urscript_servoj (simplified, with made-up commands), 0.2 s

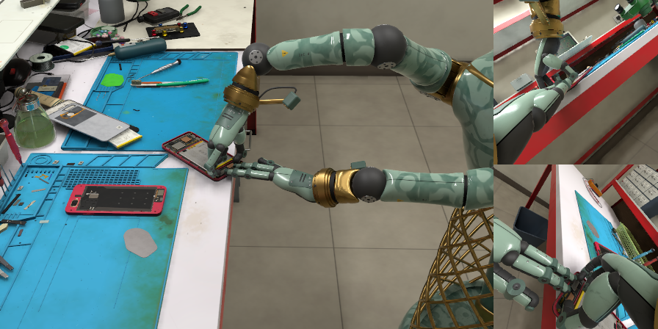R joints 125 -5 -56 68 -102 60 113, 512 -316 763, -1 -5 -100, 99 11 -2, 22, tips 13 15 90, 13 63 91, 5 36 61. L joints 84 -22 90 33 -66 -18 -19, 470 -254 712, 12 -56 -82, -51 68 -54, 25, tips 47 -87 62, 22 -119 82, 4 -129 85. Torso joints 403. Camera 1129 410 1401, -56 -62 -55, -73 68 -1
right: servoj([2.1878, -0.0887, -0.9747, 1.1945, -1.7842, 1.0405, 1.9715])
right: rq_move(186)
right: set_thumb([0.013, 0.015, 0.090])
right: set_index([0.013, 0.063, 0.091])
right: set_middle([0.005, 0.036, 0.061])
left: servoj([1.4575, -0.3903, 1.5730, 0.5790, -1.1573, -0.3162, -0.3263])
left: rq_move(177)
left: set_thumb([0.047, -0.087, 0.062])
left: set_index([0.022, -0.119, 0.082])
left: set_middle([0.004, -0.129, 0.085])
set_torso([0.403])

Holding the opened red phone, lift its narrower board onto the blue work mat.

right: servoj([2.1828, -0.0817, -0.9747, 1.1892, -1.7851, 1.0414, 1.9715])
right: rq_move(196)
right: set_thumb([0.014, 0.018, 0.090])
right: set_index([0.013, 0.063, 0.092])
right: set_middle([0.005, 0.037, 0.063])
left: servoj([1.4555, -0.4061, 1.5786, 0.5489, -1.1514, -0.3408, -0.3360])
left: rq_move(228)
left: set_thumb([0.047, -0.088, 0.063])
left: set_index([0.022, -0.118, 0.084])
left: set_middle([0.002, -0.119, 0.094])
